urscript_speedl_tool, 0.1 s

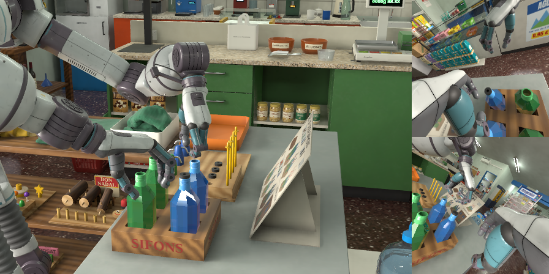R -128 488 1118, 29 95 12, 87 -32 37, 49, tips 22 23 153, 30 93 154, 6 93 154. L -38 490 1349, -9 99 14, -36 -17 92, 21, tips 24 -29 133, 25 -87 135, 9 -54 92. Camera 743, 0 32 95, 100 -1 0

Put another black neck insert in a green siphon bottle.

speedl(in_tool([0.000, 0.000, 0.000, 0.00, 0.00, 0.00]), a=5) # right
rq_move(149) # right
set_thumb([0.000, 0.000, 0.000]) # right
set_index([0.000, 0.000, 0.000]) # right
set_middle([0.000, 0.000, 0.000]) # right
speedl(in_tool([-0.117, 0.212, 0.036, 0.01, -0.04, -0.01]), a=5) # left
rq_move(209) # left
set_thumb([0.000, 0.000, 0.000]) # left
set_index([0.000, 0.000, 0.000]) # left
set_middle([0.000, 0.000, 0.000]) # left
